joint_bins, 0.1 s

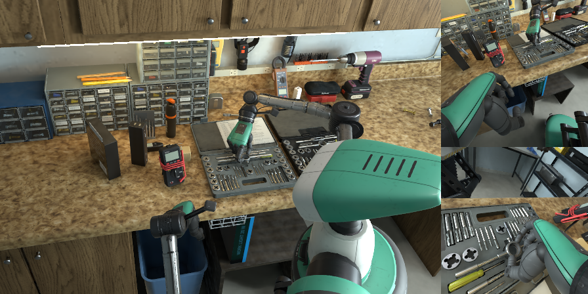R joints 73 93 -70 91 130 -87 -75, 365 -438 31, -21 6 -98, 27 96 0, 17, tips 16 24 107, 17 68 108, 6 45 63, -10 42 56, -22 41 51. L joints 69 36 -45 111 95 -82 16, 398 -3 142, -40 -23 -89, -51 86 0, 12, tips 18 -28 106, 17 -66 108, 6 -44 74, -10 -40 66, -21 -39 59. Torso joints 237. Base. Camera 210 688 1070, 16 -73 -66, -96 -28 8

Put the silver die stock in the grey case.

127 128 127 128 128 129 127 6 128 128 128 128 128 128 128 128 128 128 128 128 128 128 128 128 128 128 128 128 128 128 32 128 128 128 128 128 128 128 128 128 128 128 128 128 128 128 128 128 128 128
